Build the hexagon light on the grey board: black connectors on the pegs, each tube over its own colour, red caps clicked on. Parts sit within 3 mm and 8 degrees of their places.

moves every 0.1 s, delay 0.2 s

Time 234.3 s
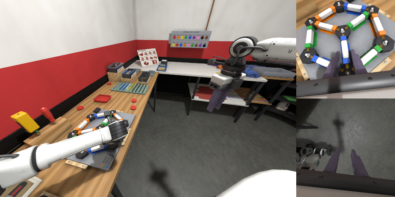C534 R577573343500600500593500537035e620506282 L439621338453577542569502573035e412556265 E474534

L501497498
L504487491499500500500
L505476482499500499536
L493473472497502499500
L477476465495503499500
L470478462495503498500
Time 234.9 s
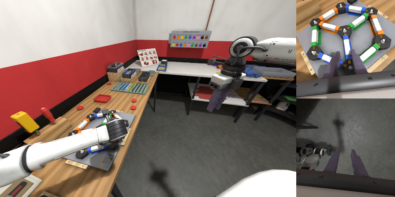C534 R577573343500600500593500537035e620506282 L440614332454578542569502572035e410554264 E474534

L469479461494503498500
L469478461494503498500
L469478461494503498500
L469478461494503498500e469482462
L470478461494503498500e471480459
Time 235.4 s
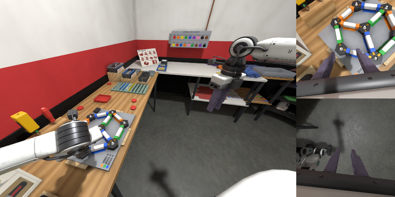C534 R577573343500600500593500537035e620506282 L424602311459583537574506567071e389547249 E474534

L470478462494503498500
L470478461494503498500
L469479460495503498500
L469481460495503498500
L470483459494504498500
